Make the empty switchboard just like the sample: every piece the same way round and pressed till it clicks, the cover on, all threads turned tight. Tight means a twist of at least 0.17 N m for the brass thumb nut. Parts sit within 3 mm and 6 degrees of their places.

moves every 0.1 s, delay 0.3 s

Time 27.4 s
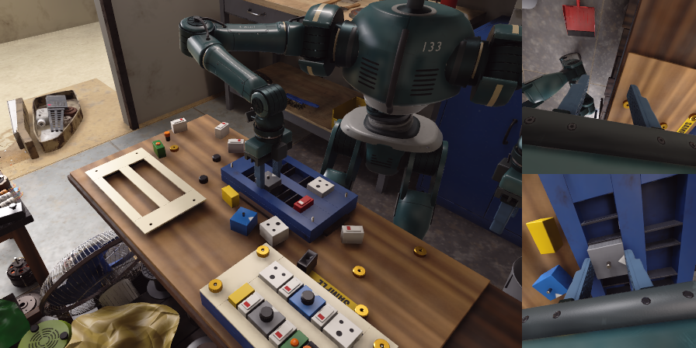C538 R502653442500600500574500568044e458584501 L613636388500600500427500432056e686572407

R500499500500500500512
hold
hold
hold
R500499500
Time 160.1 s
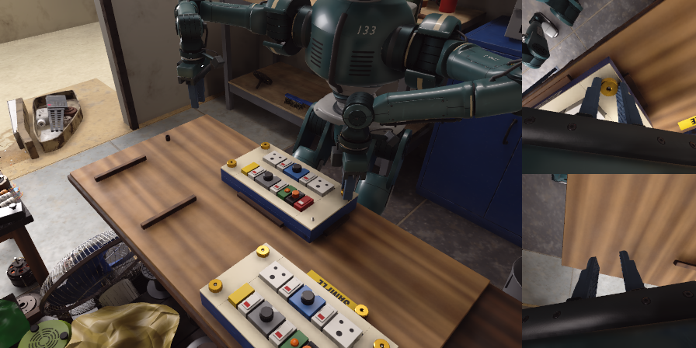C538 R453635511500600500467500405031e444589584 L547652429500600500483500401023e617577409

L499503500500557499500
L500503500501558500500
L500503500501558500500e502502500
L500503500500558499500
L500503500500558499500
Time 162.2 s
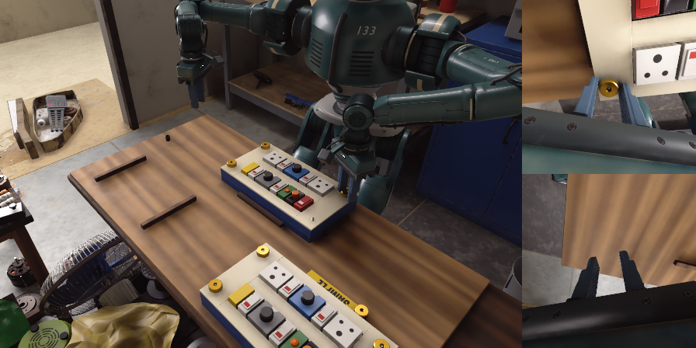C538 R453635511500600500467500406031e444589584 L548653429500600500463500593031e618578409

L499490468500459500500
L499495462500452501500
L499498460500450501500
L499499460499450500500e496500499
L499500461499450500500e493498499
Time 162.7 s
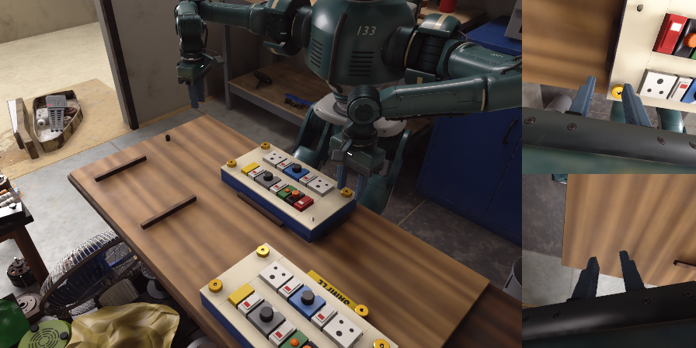C538 R453635511500600500467500405031e444589584 L547645420500600500429500571039e620574410

L499500461499449500500e492498499
L499500460500449500500e491499499
L499500460500449501500
L499500461499450501500
L499500461499450500500
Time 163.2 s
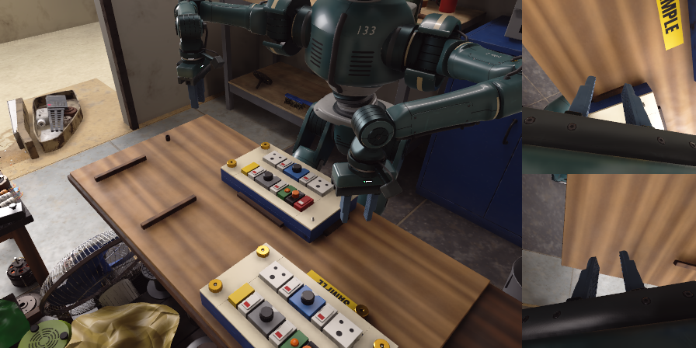C538 R453636511500600500467500405031e444589584 L546644397500600500402500482039e619575410

L499499460499449500500
L498501462499450500500
L498504462499450500500e474504498
L499507465499452500500e474505499
L499511472499457500500
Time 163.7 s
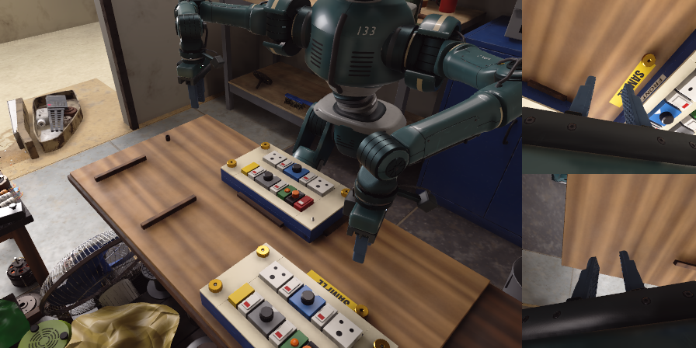C538 R453635511500600500467500406031e444590584 L544644375500600501461500408039e611576409

L500514482499468500500
L500513492499483500500
L500508498499494500500
L500503499
hold
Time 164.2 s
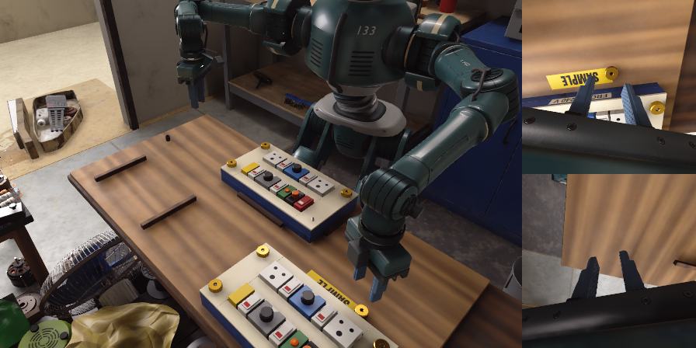C538 R453635511500600500467500405031e444589584 L543649359500600501541500409039e598581409

L500500500500500500500
hold
L499503500
L498509499
L498517498
L499524498
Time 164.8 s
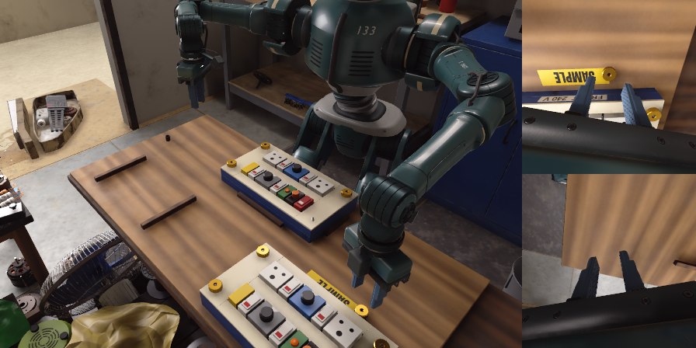C538 R453635511500600500467500406031e444589584 L543652358500600500546500411039e597582409

L500525500
L500519500
L500510500
L500504500
hold
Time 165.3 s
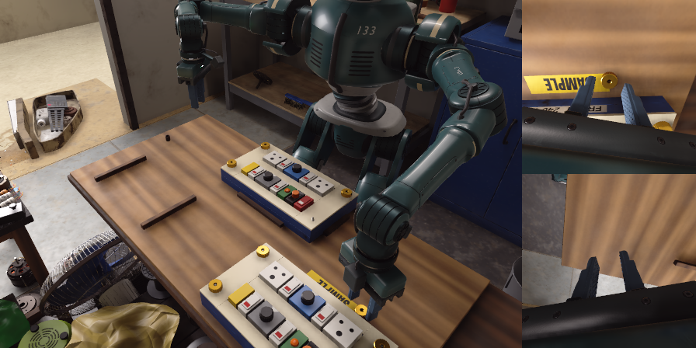C538 R453635511500600500467500406031e444589584 L542661358500600500546500411039e595587408

hold
L500500500500500500461
hold
hold
hold
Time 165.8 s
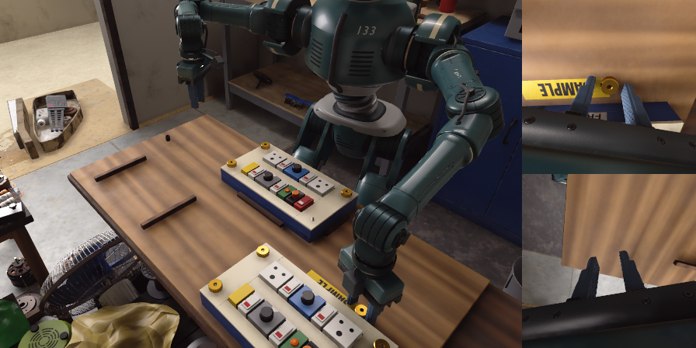C538 R453635511500600500467500406031e444589584 L542664358500600500546500411039e595589409

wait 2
L500499500
L500494500
L500486500500498500500
L499477502500492501500
L498470506500483501500
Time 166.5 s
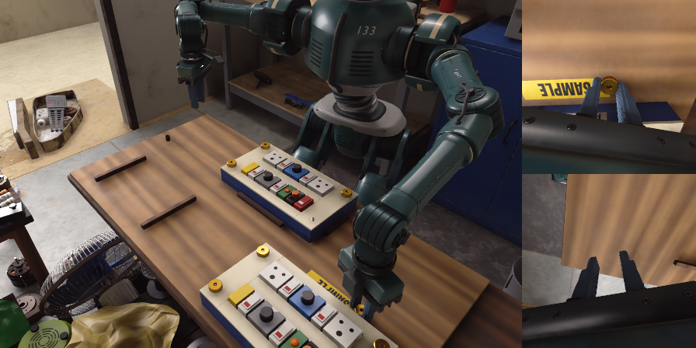C538 R453635511500600500467500406031e444589584 L542664358500600500546500411023e595589409

L495467514500470500500
L492468523500459500500
L488477532500454500500e509474504
L486486538500452500500e507476505
L485494541500452500500e503481504
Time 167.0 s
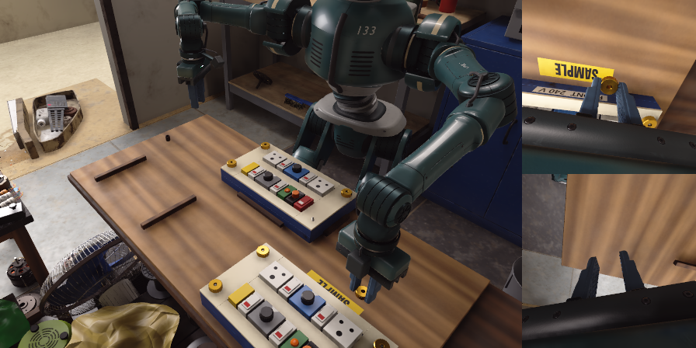C538 R453635511500600500467500406031e444589584 L541651361500600500568500427023e598581409

L484498541500451501500e500484504
L484500542500451501500e496484505
L485501542500452500500
L484501541501452500500
L484503540501452501500
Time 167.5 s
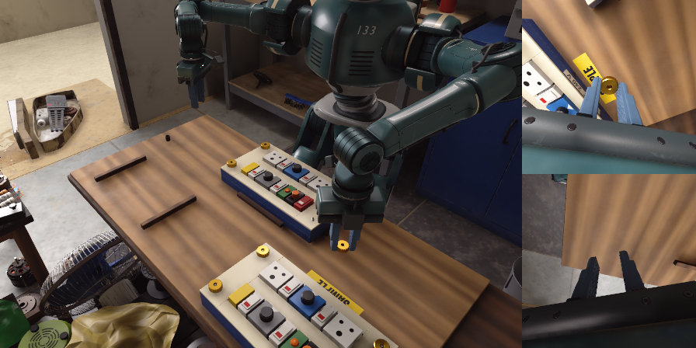C538 R453635511500600500467500406031e444589584 L534644382500600499600500508023e602569411

L487506535500457500500e490495503
L490508529500464500500e491499501
L493510517500478501500
L497510507500490500500
L499507502
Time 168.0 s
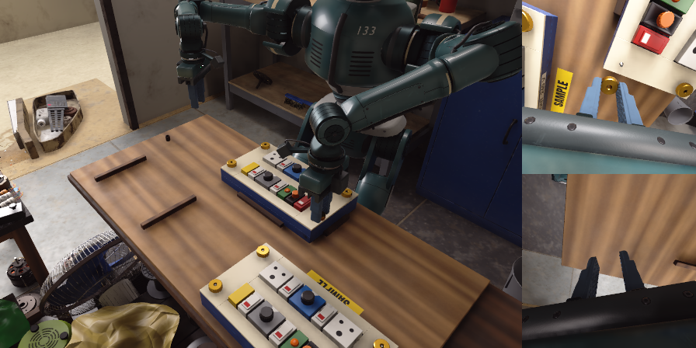C538 R453635511500600500467500406031e444589584 L527645404500600500557500582023e597562414

L500502500500499500500
hold
hold
L500502499
L500505499
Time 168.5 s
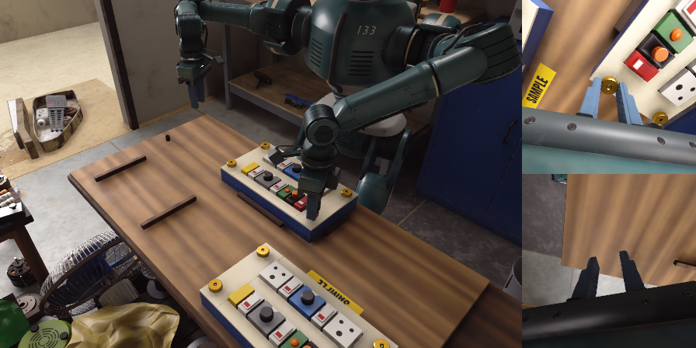C538 R453635511500600500467500405031e444589584 L525649409500600500538500592023e594562414

L500506499
L499506499
L499506500
L499508500
L499505499
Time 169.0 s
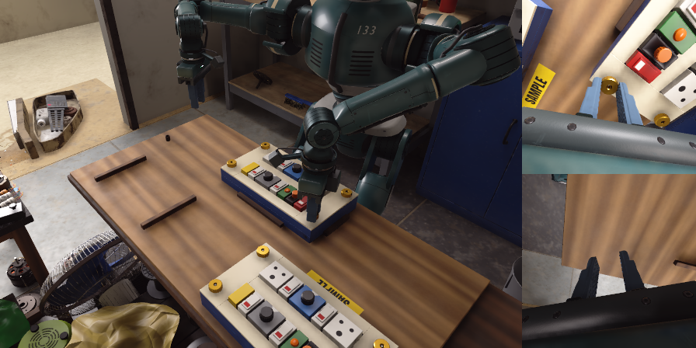C538 R453635511500600500467500406031e444589584 L525651409500600500538500592023e594563414

hold
hold
L499504499500524500500
L499504500500549500500
L499504500500557500500
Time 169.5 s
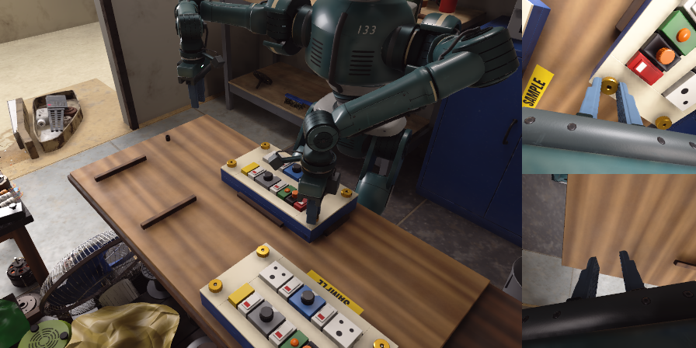C538 R453635511500600500467500405031e444589584 L525652409501600500538500592023e593564413

L499504500501558500500
L499504500501558499500
L499504500501558499500e501508498
L500504500500558499500e501507498
L500504500500558499500e501507498
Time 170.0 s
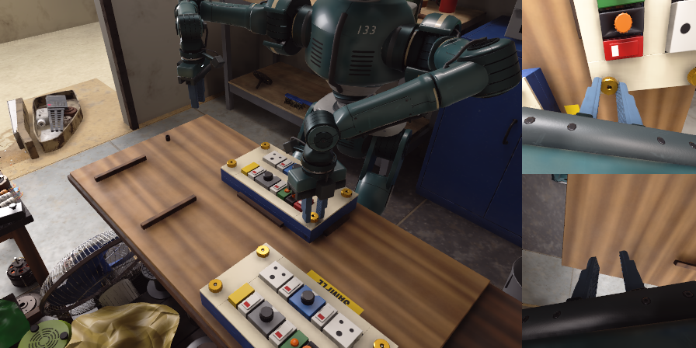C538 R453635511500600500467500406031e444589584 L525652409500600500596500528023e595568412

L500504501501558499500
L500504501501558499500
L500504500500558499500
L501504500500558499500
L501504500500558499500e501504499
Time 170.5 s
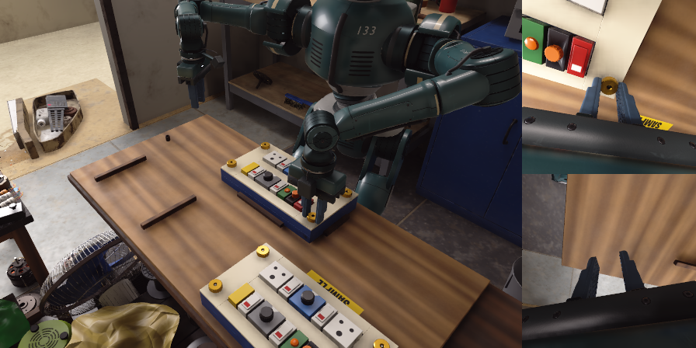C538 R453635511500600500467500406031e444589584 L525652409500600500569500427023e597572411

L501504500500558499500
L501504500500558498500
L501504500500558498500
L501504499501558499500
L501504499501558499500e501505499
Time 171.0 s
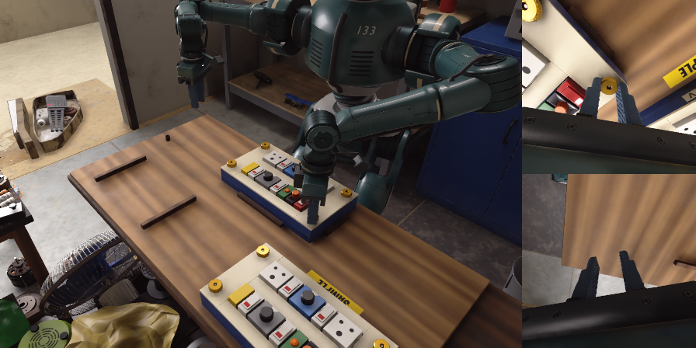C538 R453635511500600500467500406031e444589584 L525652409499600500467499405023e598575410

L501504499500558499500e500505499
L501504499500558498500e500506499
L501504499500558498500e499506499
L500504499500558498500e499503500
L500504499500558499500e499503500
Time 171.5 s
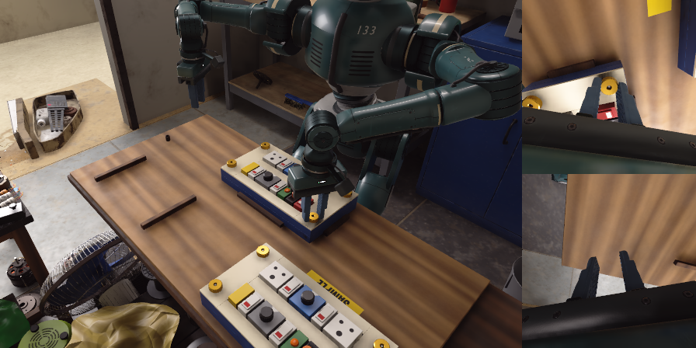C538 R453635511500600500467500405031e444589584 L525652409499600500401499485023e599578409

L500504499500554499500
L500504499500534499500
hold
L500504499500502499500
hold
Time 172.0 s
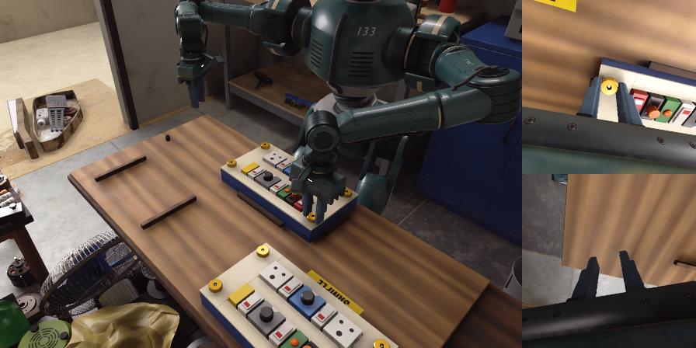C538 R453635511500600500467500406031e444590584 L525652409499600500436499577023e599580409

hold
L500504499500500499510
L500504499500500500508
hold
hold
R500500500500498500500 L500499500500496500500
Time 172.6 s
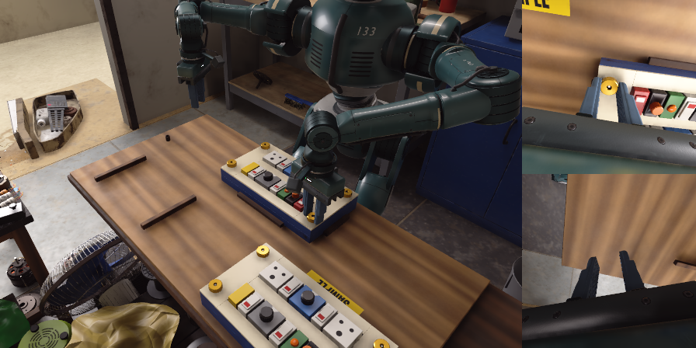C538 R453635511500600500467500406031e444590584 L525653409500600500439500579027e599580409

R501500499500489500500e501496499 L500500500500476500500
R503500498500478500506 L500500500499455500500
R506500497500463501500 L500500500499447500500
R508501495500450501500 L500500500500445500500
R511500493500444500500 L500499500500444501500
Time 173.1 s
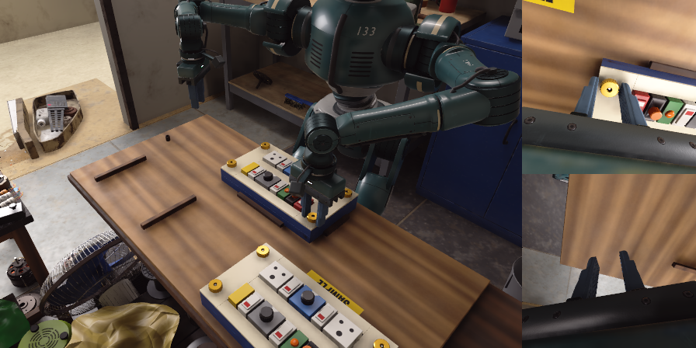C538 R453635510500600500474500403031e444589584 L525653409500600501427499569031e599580409

R514500491500443500500 L500499500499443501500e499494501
R518500490500442500500 L500500500500443501500
R520500488500442500500e495496481 L499500500500444501500
R521500487500443500500 L500500500500444501500
R522500486500443500500 L500499500500444500500e497492502
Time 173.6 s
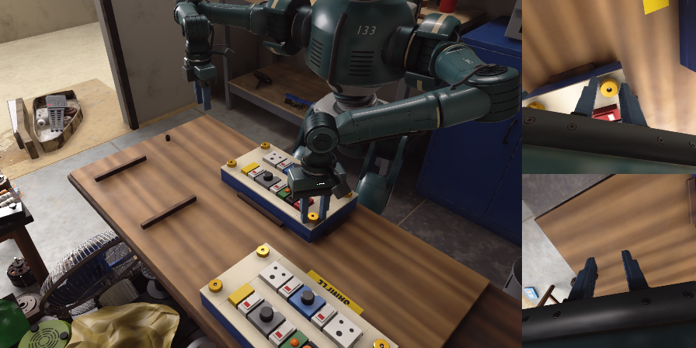C538 R458635507500600500561500420037e442589579 L525653409500600500404500471031e599578409

R523501486500442500500 L500500500500443500500
R523500487500442500500 L500499500499443501500
R523500487500443500500e497498473 L501500500499444501500
R523500486500443500500e498497471 L500500500500444501500
R522500486499443500500e499500473 L499500500500444500500
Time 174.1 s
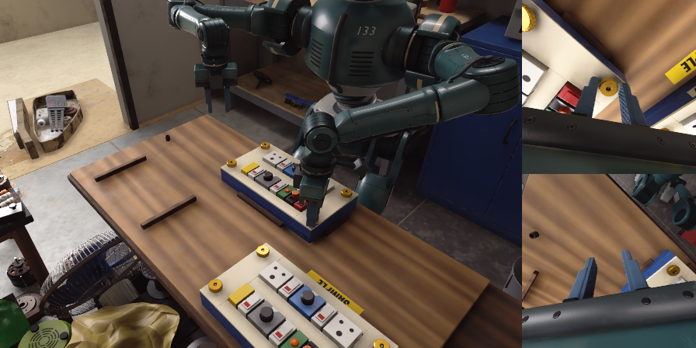C538 R470636499500600500598500518037e438588566 L525653409500600500480500402031e597575410

R522500487500443500500e500500472 L500500500500444500500
R522500487500443500500e502500470 L500499500499444501500
R523500486500442500500e503501469 L500499500499443501500
R523502486500443500500e503502471 L500500500500444501500
R522503486500442500500e506502470 L500500500500444500500e496492503
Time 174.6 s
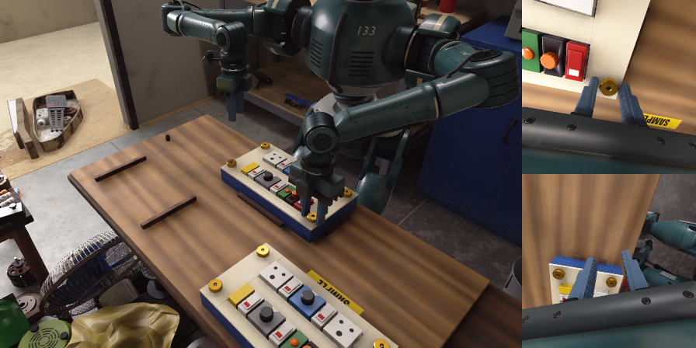C538 R482636492500600500529500596037e437588550 L525653409500600500576500435031e597572410

R521505487500443500500e507505471 L500499500500444500500
R520508488499443500500e507505475 L500499500500448501500
R517512490499442500500 L500500500500467500500
R514514492500443500500 L500500500
R509514495500448500500 L500500500500499500500
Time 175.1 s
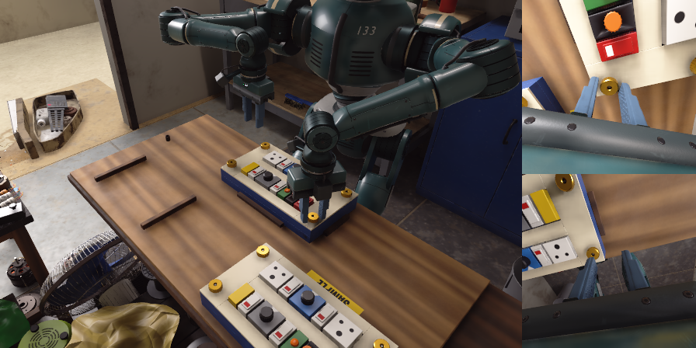C538 R494637484500600500428500569037e439589533 L525652409500600500594500535031e595568412

R505513497500455500500
R502511499500471500500
R500509500500487500500
R500505500500496500500
R500501500
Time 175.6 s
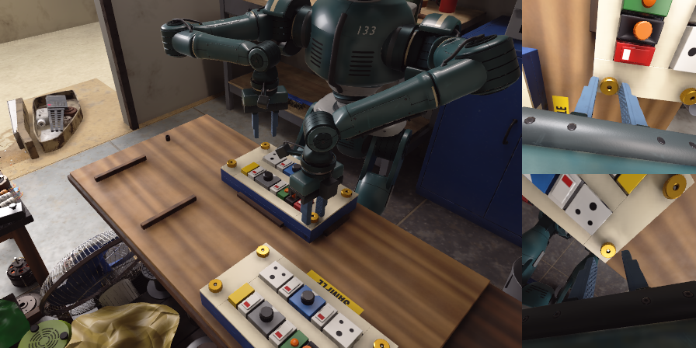C538 R500644479500600500403500476037e442594525 L525652409500600500579500561031e595567412

hold
hold
hold
R500506500 L500501500
R500512500
R500514500 L500501499
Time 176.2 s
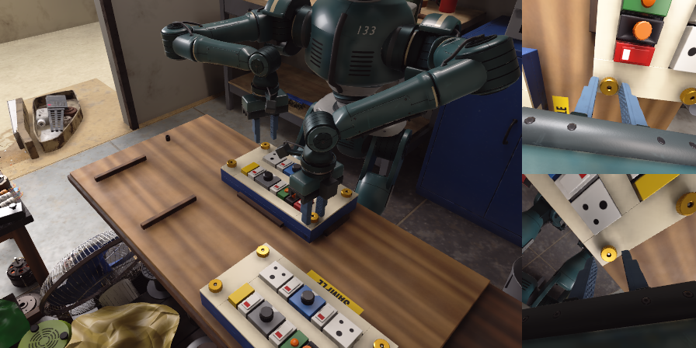C538 R500646479500600500407500464037e442595525 L525652409500600500580500561031e595567412

R500512500499500500481 L500500499500500500487
R500507500 L500500500
hold
hold
R500500500501504500500 L500500500500504500500
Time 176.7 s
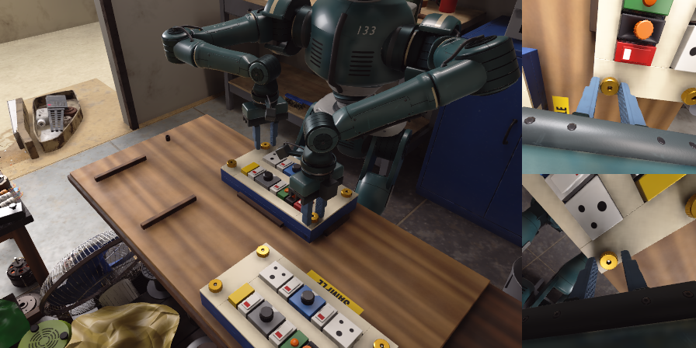C538 R500652479500600500407500464031e442598526 L525653409500600500580499561025e595567412

R500500500501524500500 L500500500500524500491
R500500500500545500492e500501500 L500500500500545500500
R500500500500555500500 L500500500500555500500
R500500500500557499500 L500500500500557499500
R500500500500557499500 L500500500500557499500
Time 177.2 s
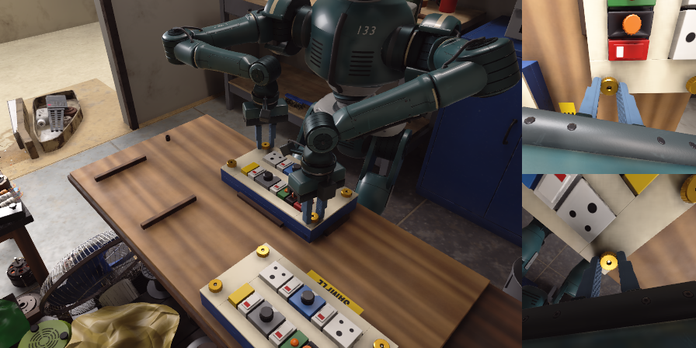C538 R501652479500600500401500489024e442599526 L525653409500600500592500538024e595568412

R500500500500557499500 L501500500500557499500e501504499
R500500500500557499500e500501501 L501500500500557499500
R500500500500558500500 L501500500500557498500
R500500500500557500500 L501500500500557498500
R500500500500558499500 L501500500500558498500
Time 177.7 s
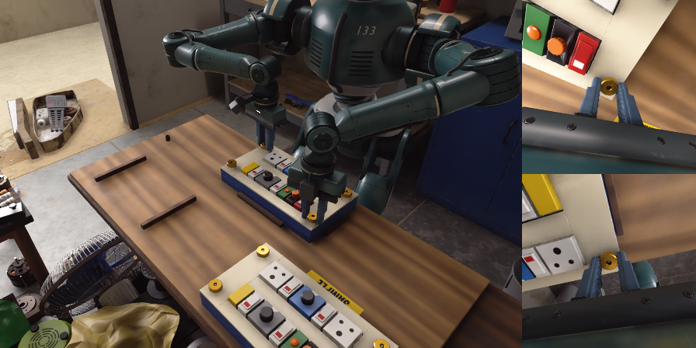C538 R501652479500600500444500583024e442601526 L525653409499600500577501436024e597572411

R500500500500557500500 L501500500500557499500
R500500500500557500500 L502500499500557499500
R500500500500558500500e500502501 L502500499500557499500e501503500
R500500500500558500500 L502500499500557499500
R500500501500558499500 L501500499500558499500
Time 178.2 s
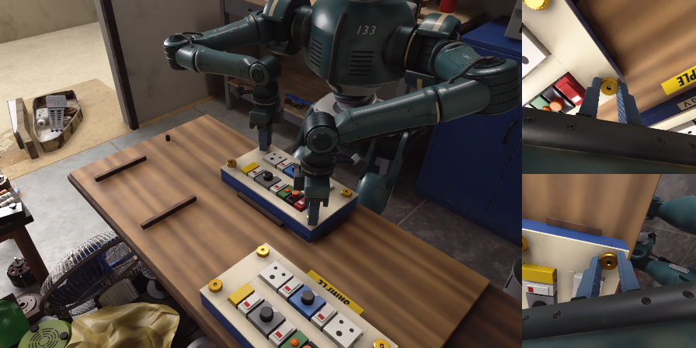C538 R501652479500600500547500588024e443603526 L525653409499600500479500402024e598575409

R500500501500557499500 L501500498500558498500
R500500501501557499500 L501500498499557498500e499502500
R500500501501558499500 L501500498499557499500
R500499501500558499500 L501500498500557499500
R500499500500557499500e501503501 L500500498500558499500
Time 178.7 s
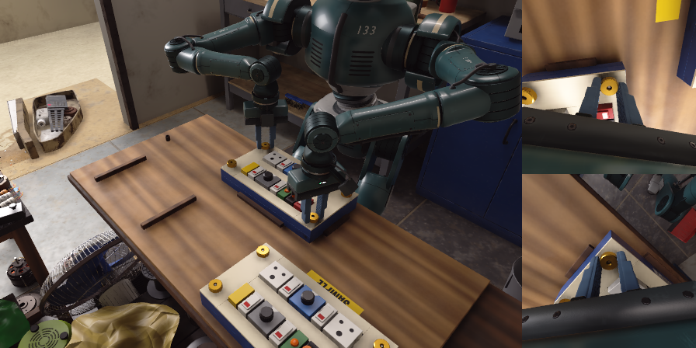C538 R501652479500600500600500499024e443605526 L525653409499600501404500473024e599578409

R500499500500557499500 L500500498500557499500
R501499500500557499500 L500500498499557499500
R501499500500558499500 L500500498499558499500e498501500
R501499500500554499500 L499500498499554499500
R501499500500533499500e499500501 L499500499499533499500
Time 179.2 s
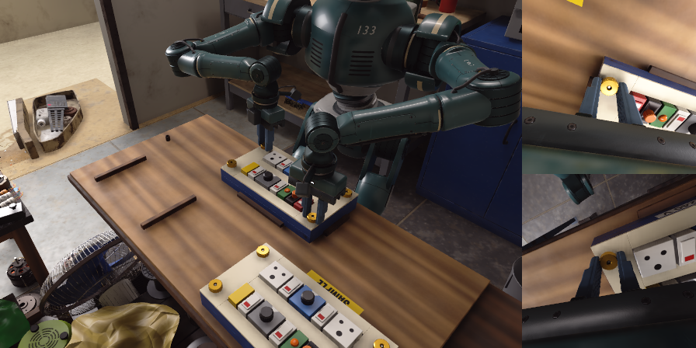C538 R500652479499600500545500411024e444608526 L525653409499600501431499573024e600580409

R501499500500511499500 L499500499499511500500
hold
hold
R501499500500500500510 L499500499499499500510
R501499500500500500507 L499500499499499500507
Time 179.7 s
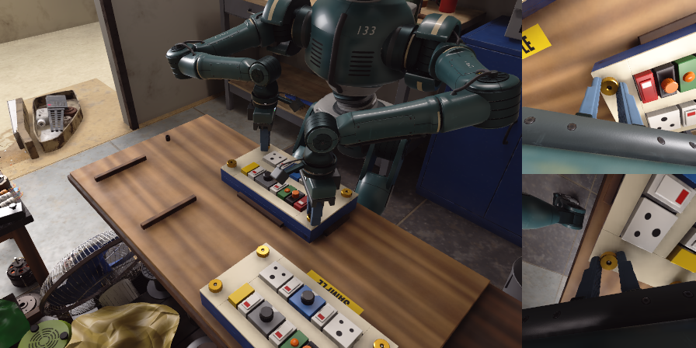C538 R500652479500600500484500401024e444610526 L525653409500600501488499599024e600581408

R500499500500499499500
hold
R500501500500496500500 L500500500500496500500
R500501500500476500500 L500500500500476500500
R500500500500454500500 L500500500500454501500e499494501
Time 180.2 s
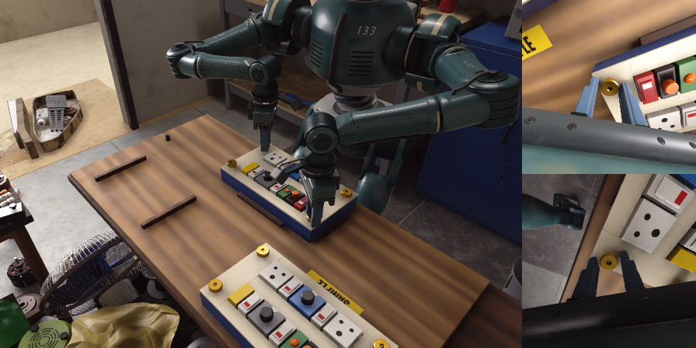C538 R501652479500600500485500401031e444609526 L525653409500600500487500599031e599581408

R500500500500445501500 L500500500499444501500
R500500500499444501500 L500499500500442500500
R500500500499443500500 L500500500500442501500
R499500500500443500500 L500500500499442501500
R500500500500443501500 L500500500500442500500
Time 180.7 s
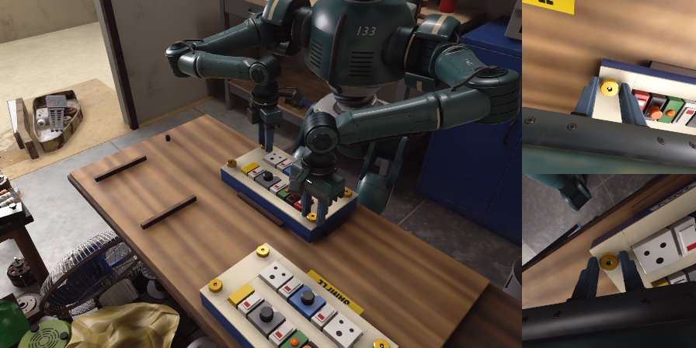C538 R501652479500600500551500414031e444608526 L525653409500600500426500568031e599580409

R500500500500442501500 L500500500500442501500e498494501
R500500500500443500500 L500500500499442501500
R500500500500443500500 L500499501500442501500
R500500500500443500500e498491500 L500500500500442501500
R500499500500443500500 L500500499500442500500
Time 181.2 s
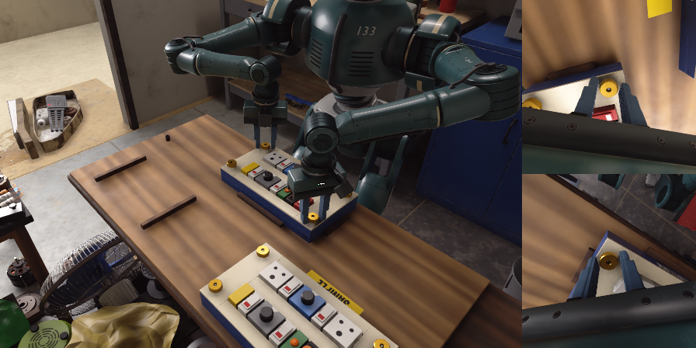C538 R501652479500600500600500506031e443606526 L525653409500600500407500464031e599578409

R499500500499443500500 L500500500500442500500e497492502
R500500500499443500500 L500500500499442501500
R500500500500442501500 L500500500499442501500
R500500500500443501500 L500500500500442501500
R500500500500443500500 L500500500500442500500
